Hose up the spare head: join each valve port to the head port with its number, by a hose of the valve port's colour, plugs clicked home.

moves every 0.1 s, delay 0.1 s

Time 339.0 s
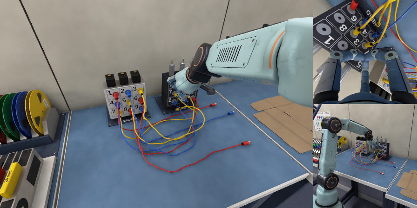C538 R522585385479574564419523447000t500491629i505503630m492505630e545512262 E482538

Rt500489502m488506503
Rt500497500i506503502m496503502
Ri502500501
Rt500501500i500499500m501500500
hold
R500499499t500501500i499499500
R501498497t500501500m501500500
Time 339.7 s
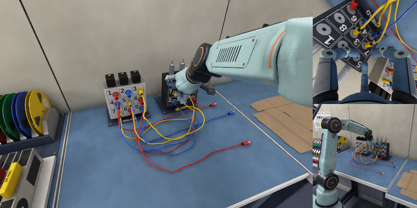C538 R522585385479574564419523447030t500477633i520512633m480511633e545512262 E482538

R502495494498500500500
R505490487496501499500t500501500i499499500m502500500
R510486480494504499500m501500500
R518488475491511501500
R525494475490519503500
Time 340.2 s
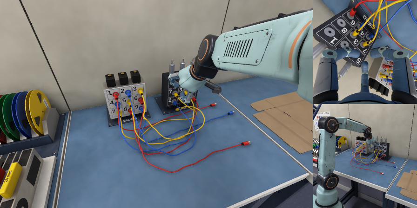C538 R526580377482579559416519449027t500478633i519511633m481511633e545511257 E482538

R528500478490524504500
R529503480491526505500
R529505481491528506500
R529506482491528506500
R529508482491527505500
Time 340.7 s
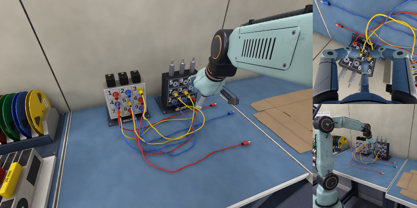C538 R542581365499587549400504491027t500478633i518511633m481511633e546510249 E482538

R529510482491527505500
R529513481490527506500
R529517481490527506500
R529520482491527505500
R529521482491527505500
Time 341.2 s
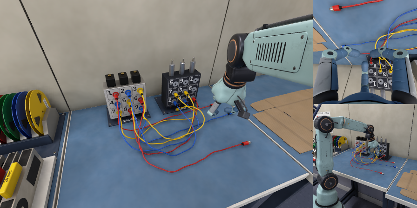C538 R558588354509595531409495542027t500478633i518511633m481511633e545510250 E482538

R530524482491527505500
R530526482491527505500
R529527482491527506500
R528528483492525505500
R525530485493522504500
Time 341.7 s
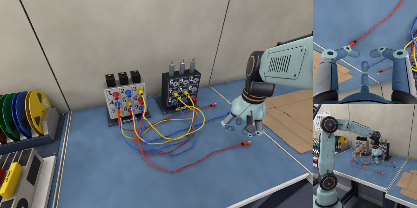C538 R576604342508599508446497584027t500478633i518511633m481511633e546512260 E482538

R519530489494517503500
R510526494497509502500
R503519498
R500509500
hold
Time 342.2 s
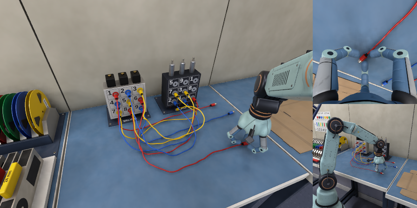C538 R581616339505600502460500592027t500478633i518511633m481511633e549513266 E482538

hold
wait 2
R500486500
R499471500
R496464501500498500500
R491463504499495500500
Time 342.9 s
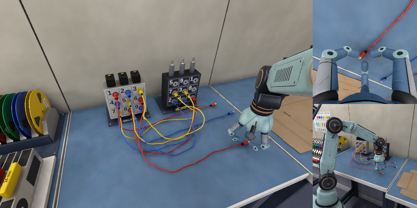C538 R581610339505600502460500592027t500478633i518511633m481511633e548513264 E482538

R482467509499490501500
R474474513499485502500
R469480515499483502500
R467484515499482501500
R467486515499482501500
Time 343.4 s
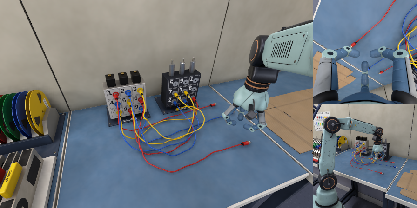C538 R570593345503600501442501581027t500478633i518511633m481511633e547512261 E482538

R468486515499482502500
R470486515499482502500
R471487514500483502500
R477491511500487502500
R484493508500491501500
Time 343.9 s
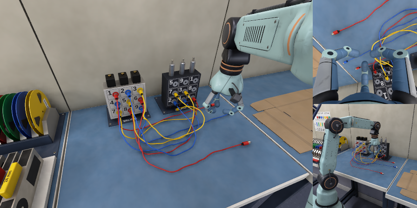C538 R553586353501600500418501557027t500478633i518511633m481511633e546514266 E482538

R492496504
R498499501500499501500
hold
hold
hold
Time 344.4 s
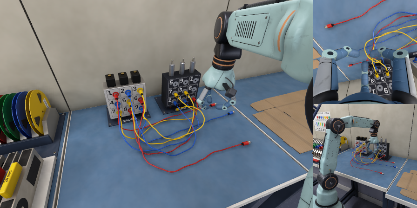C538 R548584355500600500413500550027t500478633i518511633m481511633e546514268 E482538

Rt500493506i506503506m494503506
Rt500478513i522513515m478513515
Rt500457515i538522515m463522515
Rt500452509i545526508m456526508
Rt500462501
Rt500479497i519511497m481511497
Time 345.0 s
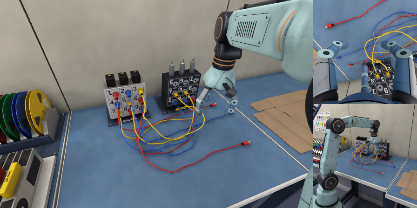C538 R548584355500600500413500550105t500439649i552530649m448530649e546514268 E482538

Rt500491498i507504498
hold
Rt500502501i498498500m502498500
R500501500t500517500i490494500m510494500
Rt500513500m510494500
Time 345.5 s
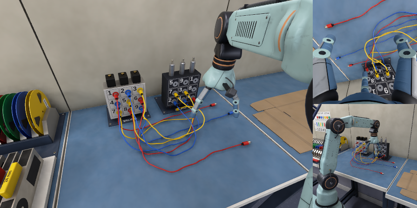C538 R548584355500600500413500550142t500420647i569540647m431540647e546514268 E482538

R500501501t500510499i491495499m509495499
R500502502t500504499i492495499m509495499
R499503502t500504500i491495500m510495500
R499502501t500505500i490494500m511494500
R500502501t500506500i490494500m511494500
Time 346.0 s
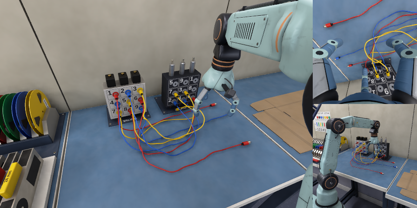C538 R548585356500600500413500550109t500435647i554531647m447531647e546514269 E482538

R500503502t500507500i490494500m510494500
R500504502t500508500i490494500m510494500
R499504502t500508500i490494500m510494500
R499503502t500508500i490494500m510494500
R500504502t500509500i489494500m510494500
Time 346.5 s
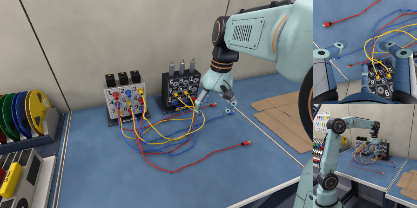C538 R548587357500600500413500550079t500446647i539522647m462522647e546515270 E482538

R500504503t500509500i489494500m510494500
R499504503t500512500i489494500m510494500
R499504503t500512500i489494500m510494500
R500504502t500512500i490494500m509494500
R500505502t500513500i495497500m505497500
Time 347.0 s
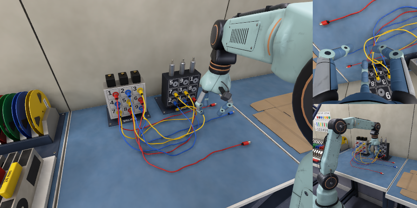C538 R548589358500600500413500550046t500462647i524514647m476514647e546515271 E482538

R499505503t500513500i496498500m504498500
R499505503t500503499i496498499m504498499
R499505503t500512495i482490491m518490491
Rt500503499i497498499m503498499
R500501501t500515495i486492492m514492492
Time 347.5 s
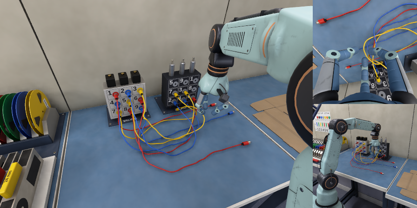C538 R547592359500600500413500550016t500478644i511507643m489507643e546516273 E482538

Rt500497502i509505504m491505504
Rt500498503
Rt500494503
hold
hold
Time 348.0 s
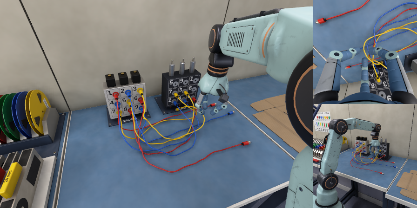C538 R547592360500600500413500550025t500479646i517510646m483510646e546516273 E482538

hold
R500504507
R500508514
R500510516
R500510514
R500510510
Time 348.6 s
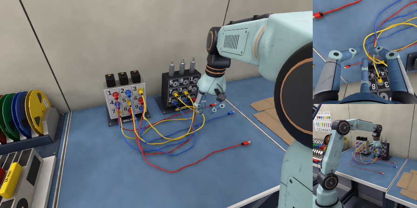C538 R547594364500600500413500550027t500478646i518511646m482510646e546518278 E482538

R500511505
R500511502
R500510501
hold
R500501500
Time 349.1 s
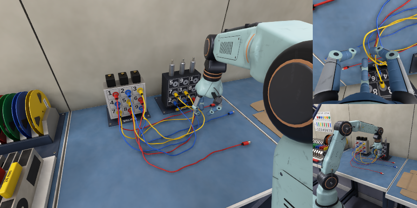C538 R547600367500600500413500550027t500478646i518511646m482510646e546520282 E482538

hold
hold
Rt500504500i496498500m503498500
hold
Ri496498500m504498500
Rt500504500i496497500m504498500
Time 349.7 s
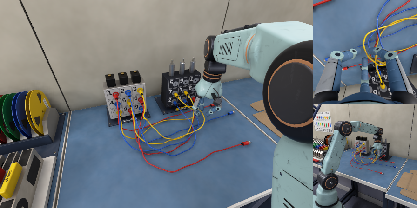C538 R547601367500600500413500550020t500482646i515509646m484509646e546520282 E482538

Rt500504500i496497500m504498500
Ri496497500m504498500
Rt500504500i496498500m504498500
Rt500504500i496498500m504498500
Rt500504500i495498500m504498500
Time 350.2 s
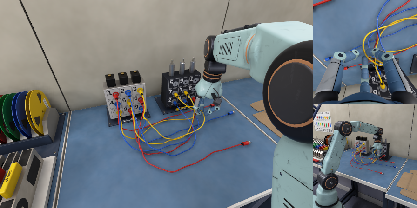C538 R547601367500600500413500550009t500487646i510506647m489506646e546520282 E482538

Rt500504500i495497500m504497500
Rt500504500i495497499m505497500
Rt500505500i493496499m505497499
Rt500506500m506496499
Rt500507499i496498498m503498499
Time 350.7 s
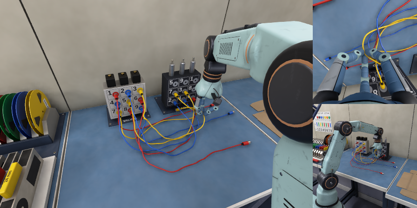C538 R547601367500600500413500550004t500490648i508504649m491505648e546520282 E482538

hold
Rt500509496i488494494m510495495
Rt500512493i483490490m515491491
Rt500515491i479488487m519489488
hold
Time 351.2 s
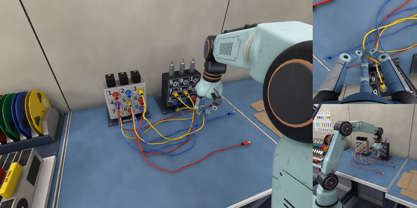C538 R547601367500600500413500550002t500491649i508504649m492504648e546520282 E482538

hold
R501491500
R502482500
R502478500t500515492
R501478501
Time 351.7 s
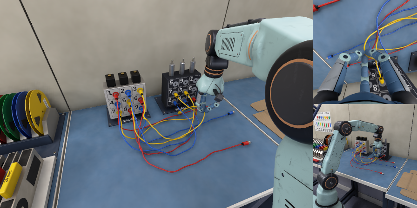C538 R548595367500600500413500550001t500491648i508504649m493504648e546520281 E482538

R501478502
R501477501
R501476501
R500476501
R499475502
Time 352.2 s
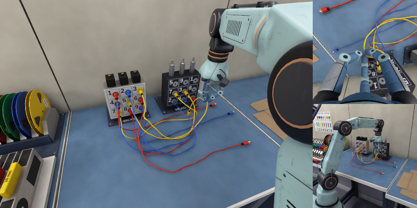C538 R548582368500600500413500550001t500491648i508504649m493504648e547520281 E482538

R499474502
R499474502
R499474502
R499474501
R499475501
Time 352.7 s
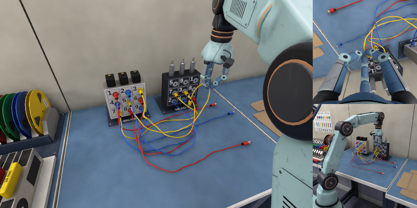C538 R548568369500600500413500550001t500491648i508504649m493504648e547521283 E482538

R499478502
R499483502
R500490501
R500497500
hold
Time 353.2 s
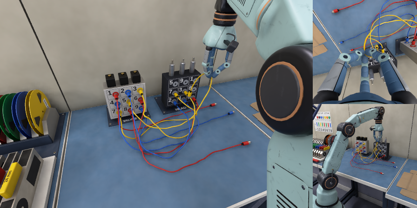C538 R547559370500600500413500550001t500491648i508504649m493504648e547523287 E482538

hold
hold
R505500496500508500500
R511501493500515500500
R513501492500518500500
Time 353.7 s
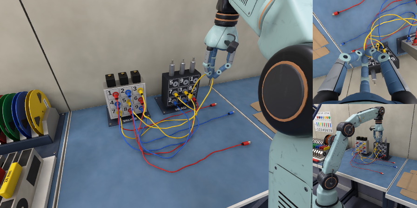C538 R549559368500600500418500557001t500491648i508504649m493504648e547522286 E482538

R512501492500518500500
R512501491500518500500
R512501491500518499500
R512502492500518499500
R511504493499519500500
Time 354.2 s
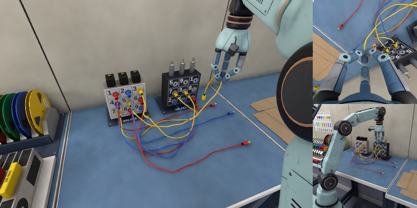C538 R556560363500600500445500584001t500491648i508504649m493504648e549519279 E482538

R511506493500519500500
R510507494500518500500
R510508494500518500500
R510510495500518500500
R509512495500518499500
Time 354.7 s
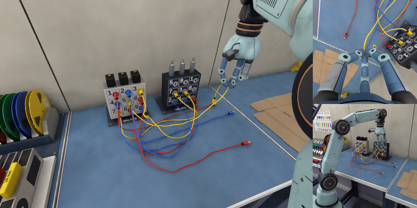C538 R562564360500600500478500597001t500491648i508504649m493504648e549517275 E482538

R509514496500518499500
R508515496500518500500
R507516497500518500500
R507517497500518500500
R508517497500518500500
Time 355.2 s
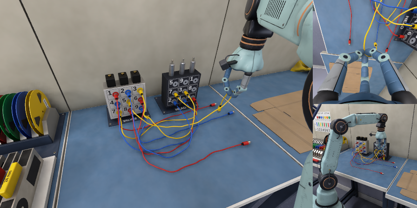C538 R566572358500600500509500600001t500491648i508504649m493504648e549516273 E482538

R508517497500518500500
R508517497500518500500
R507517497500518499500
R507517496500518499500
R505517496500517500500
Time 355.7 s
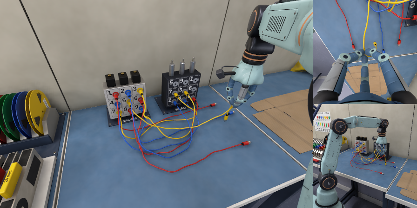C538 R571583356500600500546500589001t500491648i508504649m493504648e550515271 E482538

R501516495500516500500
R495515495500512500500
R491513494500507500500
R490513494500505500500
R489513494500505500500
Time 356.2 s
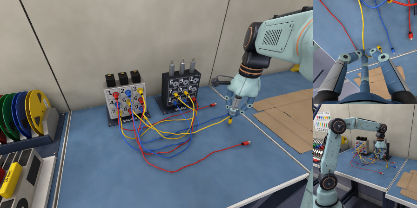C538 R569590353500600500563500578001t500491648i508504649m493504648e549515270 E482538

R488514494500505500500
R488514494500504500500
R488514494500503500500
R488515494500503500500
R487516493
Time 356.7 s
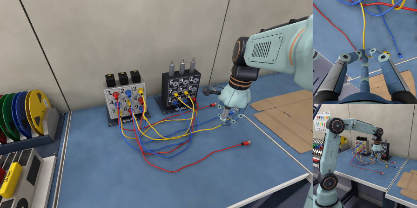C538 R562598350500600500568500573001t500491648i508504649m493504648e547514267 E482538

R487517493500501500500
R488516494500502500500
R489515494
R489515495
R490515495
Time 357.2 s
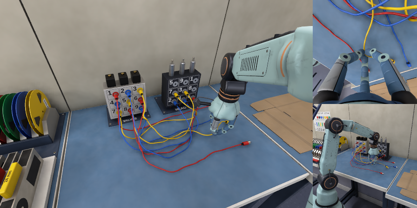C538 R555607346501600500570500571001t500491648i508504649m493504648e546513266 E482538

R491515495
R492515496
R493514496
R493512497
R496507498
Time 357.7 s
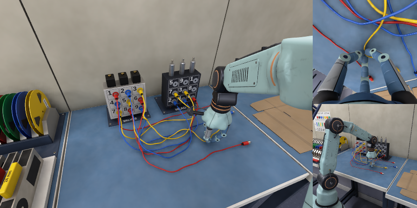C538 R550616344500600500570500571001t500492648i508504649m493504648e546514266 E482538

hold
R499501500
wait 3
Rt500512493i482490489m515491490
Rt500502496i493497494m505497495
Rt500491498i506504497m493504498
Rt500488499i510507498m489507499
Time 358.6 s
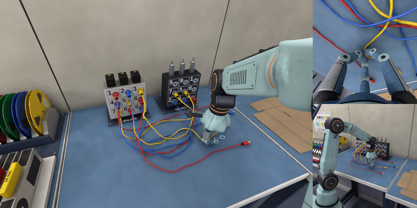C538 R550616344500600500570500571002t500491648i508503648m492504648e546514266 E482538

Rt500487500i512508499m487508500
Ri508505501m492505501
Rt500498500
Rm500501500
Rm501500500
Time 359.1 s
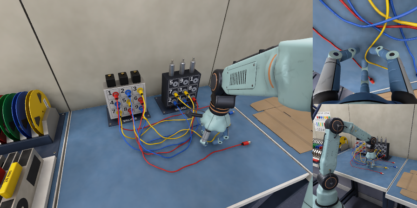C538 R550616344500600500570500571028t500477646i519511647m481511646e546514266 E482538

Ri499500500
hold
hold
R500495500
R500487500
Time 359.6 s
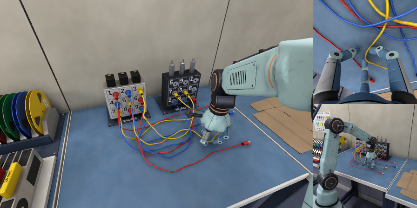C538 R550616344500600500570500571027t500478647i518511647m482511646e546514266 E482538

R500481500
R500479501
R504478503500495500500
R511478507500487500500
R516481510500480500500
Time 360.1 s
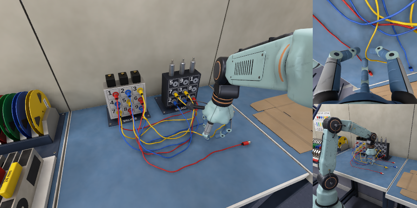C538 R551606344500600500568500573027t500478647i518511647m482511646e546513263 E482538

R519486513500475500500
R521488514500473500500
R522489514500473500500
R522490514500473500500
R521490514500473500500
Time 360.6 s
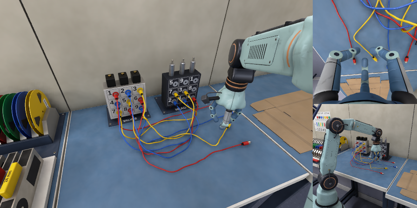C538 R563597352500600500524500597027t500478647i518511647m482511646e548514269 E482538

R517491512500477500500
R513494508500483500500
R508496505500490500500
R503499502500496500500
R500500501
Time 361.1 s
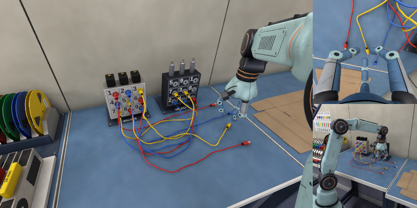C538 R570594356500600500492500600027t500478647i518511647m482511646e550516273 E482538

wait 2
Rt500497501i503501501m497502501
Rt500483505i515508505m485509505
Rt500463505i534519505m466520505
Rt500452501i545526500m455526500
Rt500458496i540523495m461523495
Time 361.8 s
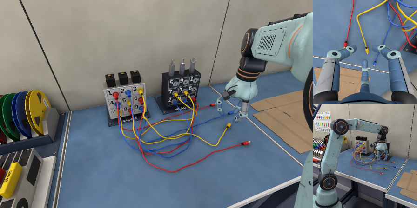C538 R570594357500600500491500600058t500462651i531518651m468518651e550516273 E482538

Rt500473494
Rm489506496
hold
hold
Rt500513501i490494500m510494500
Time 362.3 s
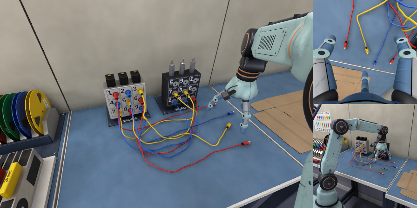C538 R570594357500600500491500600142t500419646i571541647m430541647e550516273 E482538

Rt500516500
Rt500512500i490494500m510494500
Rt500506499i491495499m509495499
Rt500503500i491495500m510494500
Rt500504500i490495500m510494500
